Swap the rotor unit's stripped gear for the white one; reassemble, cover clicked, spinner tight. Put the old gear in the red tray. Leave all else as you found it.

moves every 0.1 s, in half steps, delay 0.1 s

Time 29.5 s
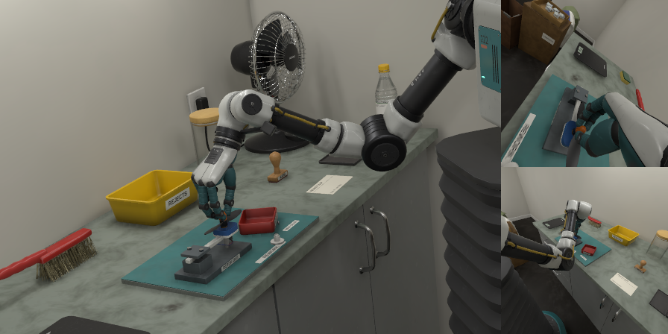C518 R462660659500600501438501421006t516536623i524556624m506558624r490542556l478542551e550637676

R498496499498406499500
R499496497498410499500
R499496497498422499500
R499496497498438499500
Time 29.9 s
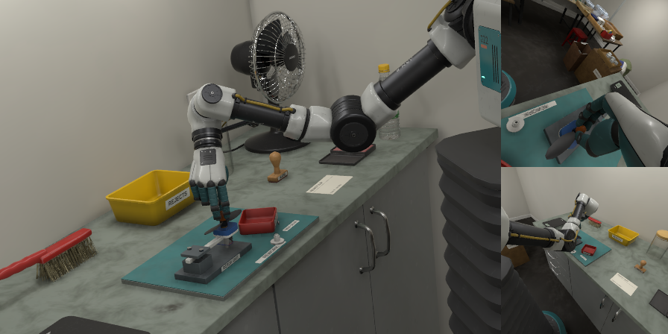C518 R462660659500600501505501400006t516536623i524556624m506558624r490542556l478542551e535623672

R502496497500464500500
R502496497500486500500
Rt498520491m500489495r500501500
hold
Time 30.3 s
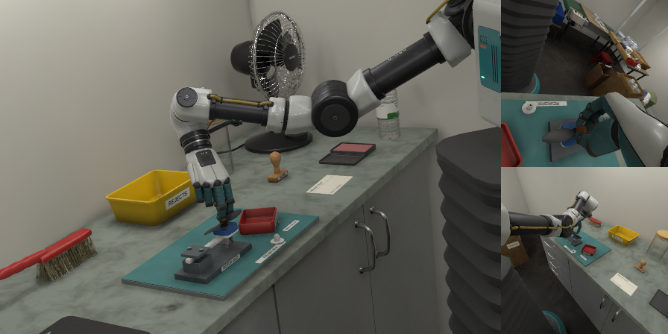C518 R462660659500600500534500406006t516536623i524556624m506558624r490542556l478542551e528614667

Rt498518493i498492497m500491496
R502496497t499507498i499497499m500496498
R502496497501504498500t500499500i500501500m499500500r500499500
Rt500497500i500503500m499503500
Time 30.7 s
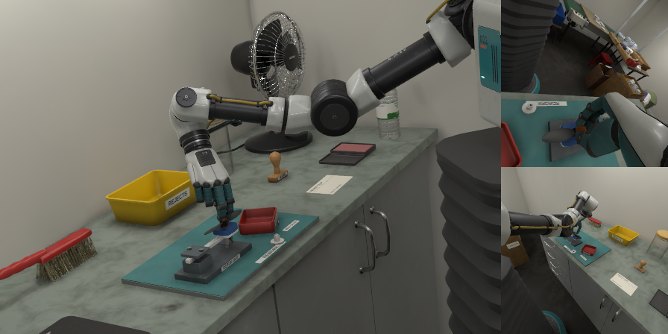C518 R462660659500600500534500406006t516536623i525557625m506558625r490543556l478542551e527614666

R502496497500506500500t500496500i500505500m499505500
R501496498500522500500t499493500i500508500m500507500r500499503l500499503
R503496499500542500500t499493501i500508501r500499504
R506496499500562500500t499496501i499505501r500497505l501498506
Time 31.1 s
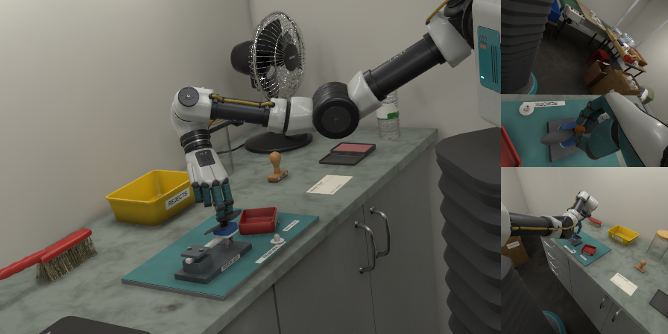C518 R462660659500600500527500404016t516531624i525562625m505563625r490542557l478542551e529616668

R506496499500580500500r500499506l500499503
R506496499500592500500i499500500m501500500l500500503
R504496498500596500500r500501503l500500502
R503498495500598500500r500500502
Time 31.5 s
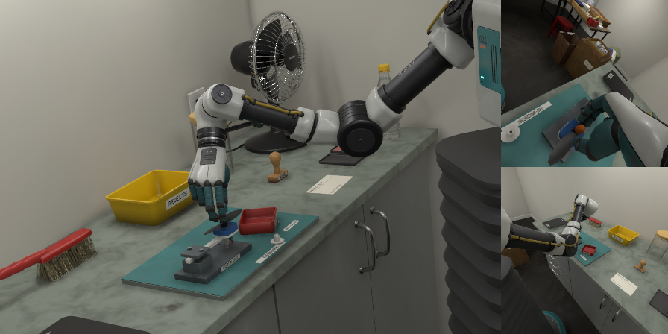C518 R462660659500600501471501404025t515527625i524567626m506566625r490540564l478540556e542631676

R502498494499598502500r500500502
R501496496499598502500l501500501
R501496498500600500500
R501498498500600500500
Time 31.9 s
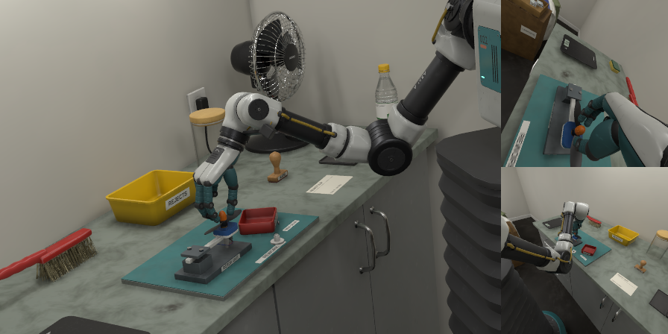C518 R462660659500600500414500449024t515527625i523567625m507566625r490540566l478540558e555642672

R501498498501600498500l500499501
R501498498503600499500
R502498497503600499500
R502498497501598498500
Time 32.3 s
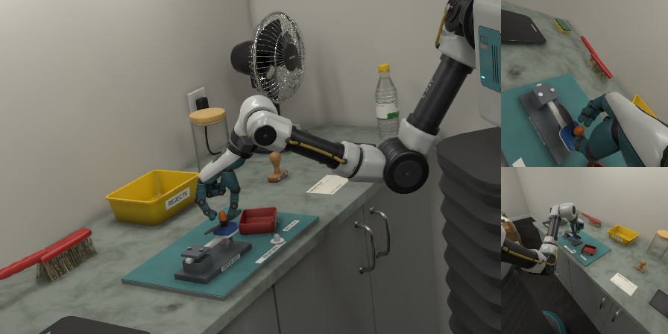C518 R462660659500600499403500522024t515527625i523567625m507566625r490540566l478539559e558646654

R502496497501600498500
R502498497502600497500
R502498497502600497500
R502496497501600498500
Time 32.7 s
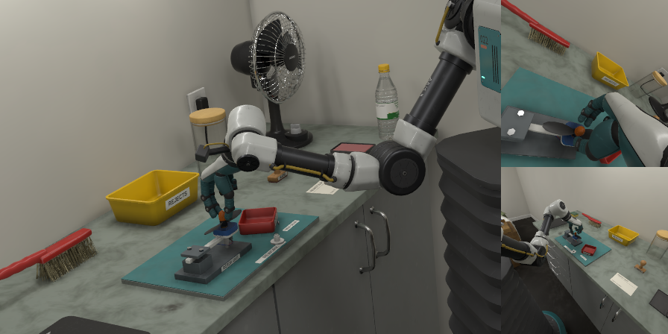C518 R462660659499600499444501583024t515527625i523567625m507566625r490540566l478539560e551641641

R501494498501600498500
R501494498501586498500
R503494499501568498500
R506496499501542498500
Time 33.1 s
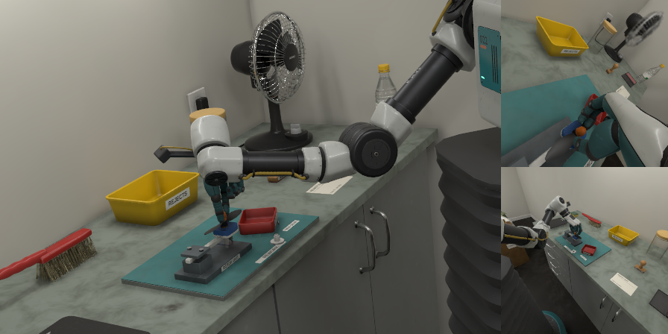C518 R462660659500600500512500599024t515527625i523567625m507566625r490540566l478539560e538627637

R506494499500518500500
hold
hold
R501496498t500502500i500499500
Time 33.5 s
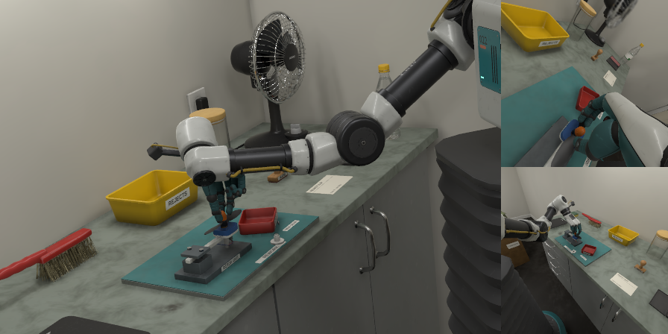C518 R462660659500600500531500595024t515527625i523567625m507566625r490540566l478539560e534622637

R501498498500498500500t500506500i500490500m500490501
R501498498500496500500
R501496498500496500500t500505500i500494500m500495500
R502496497500496500500t500501499m500499499
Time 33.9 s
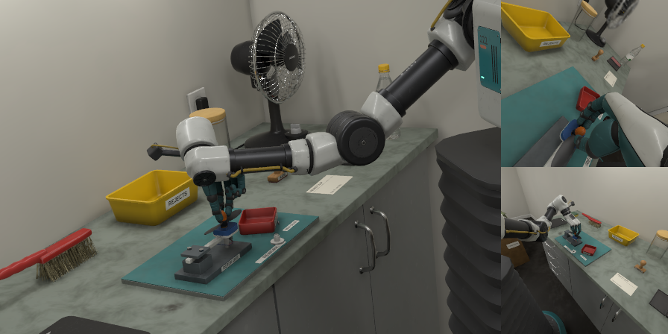C518 R462660659500600500529500596013t515531625i524560626m507559626r490540566l478539560e534622637

R504496498t501510497i499496498m499496497r500500498l501500499
R503496499500494500500t501515495i499494498m499493497r500500497l501500497
R503496499500476500500t501512497i499495498m499494498
R503496499502454501500t501514496i499495498m500495498r500500497l501500497
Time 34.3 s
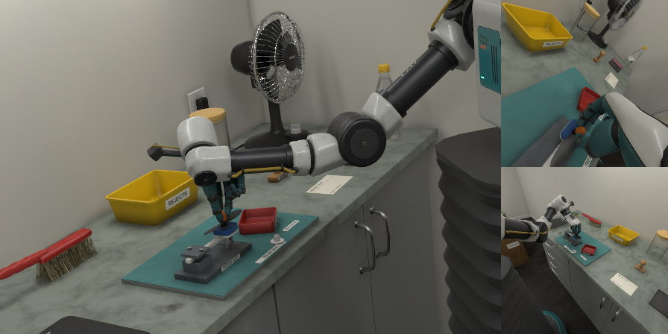C518 R462660659501600500526500596009t515533624i523557625m506557625r490540565l479539558e535623637

R503496499501428503500t501516494i499494497m500493497r500500497l501501497
R503496499499410502500t501518493i499493497m500493496
R503496499500404500500t501520492i499492497m500491496r500500497l500500498
R503496499502402501500t501522491i498490496m499490495r500500497l500500498
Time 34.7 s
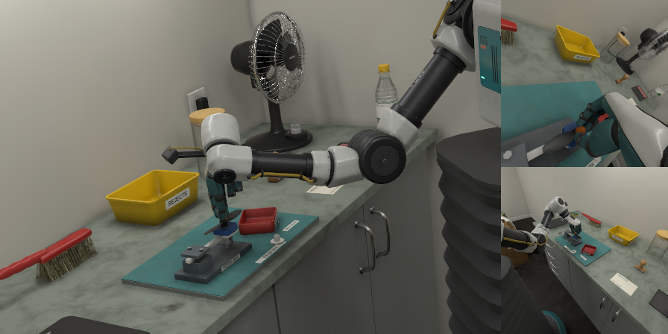C518 R462660658500600499477501597007t516535624i524556624m506557625r490540561l479540555e545635638

R502496501502402501500t501524490m499489494l500500498
R502496501500400500500t501523490r500501498l500501498
R502496501500402500500m500490495r500501498
R502496501499400502500
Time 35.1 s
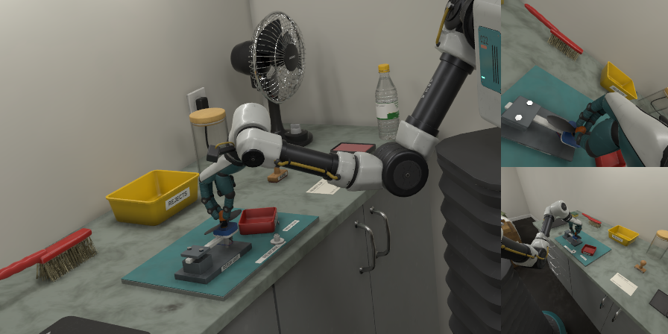C518 R462660658501600500417501556006t516535624i524556624m505556624r490540558l479540552e555644645

R502494501499400502500t500522491r500501499l500501499
R502496501500400500500
R500496500500400500500t499521491r499501499
R500496500498400499500
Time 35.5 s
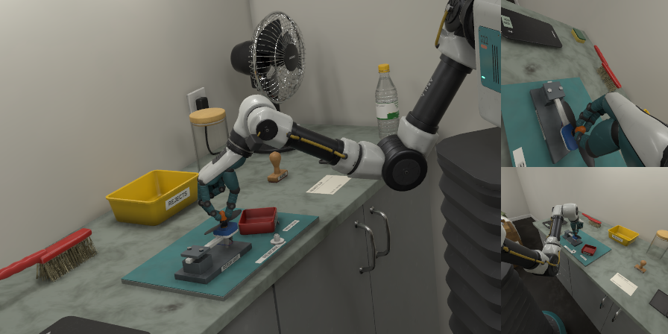C518 R462660659500600501401500485006t517535623i524556624m506556624r490541557l478541551e558646663

R500494500498402499500
R502496501498402499500t498520492m500491496r500502499
R502496501498402499500
R500494500498402499500
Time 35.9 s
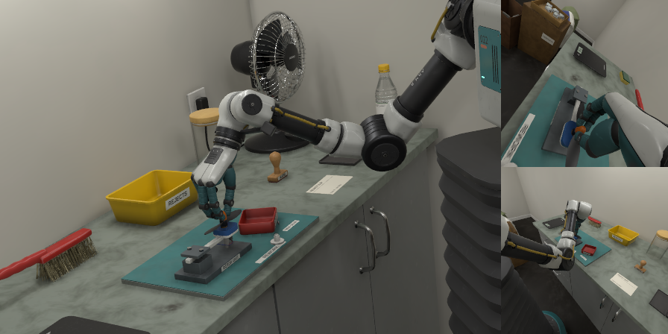C518 R462660659500600501438500421006t517535623i524556624m506557624r490542556l478541551e550637676

R500494500498404499500
R502494501498408499500
R502496501499422497500
R501496498501438498500
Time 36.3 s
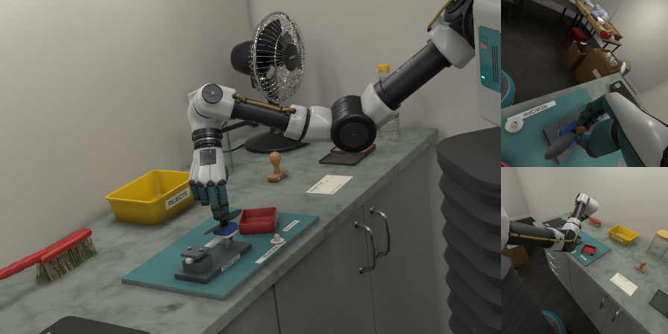C518 R462660659499600500504500400006t516536623i524557625m506557625r490543556l478541551e535623672

R503494499501464498500
R503494499501486498500
hold
hold
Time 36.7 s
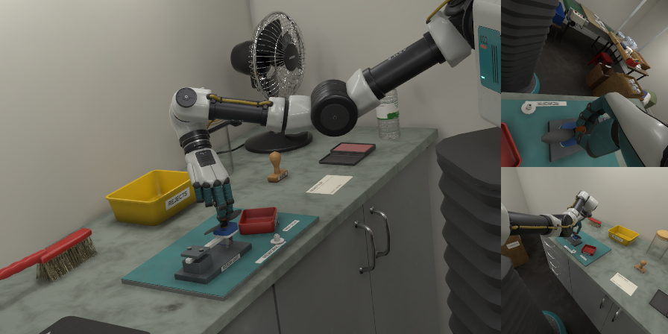C518 R462660659500600500534500406006t516536623i524557625m507557625r490543556l478541551e527614666

R503494499501502498500t498512496i499494498m499493497
R503494499501504498500t500502500i500499500m500499500
R503494499500504500500t500498500i500502500m500502500
R501496498500508500500t500496500i500504500m500504500
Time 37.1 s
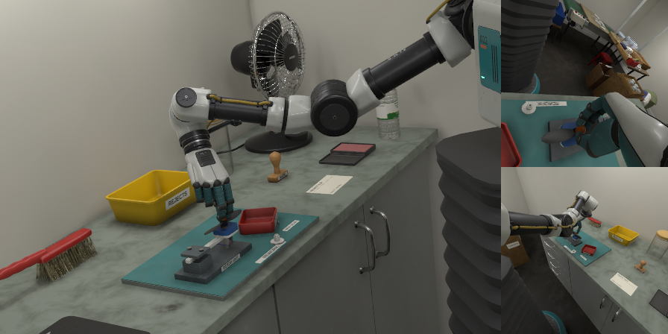C518 R462660659500600500534500406007t516535624i524557625m506558625r490543556l478541551e528614666

R501496498501526498500t500493500i500507500m500508500r500499501l500499501
R504496498501546498500t499493500i500507500m500508500r500499502l501498503
R506496499500568500500t499496500i499506500m500505500r500498506l501498505
R506496499498582499500i499503500r500499504l500499504
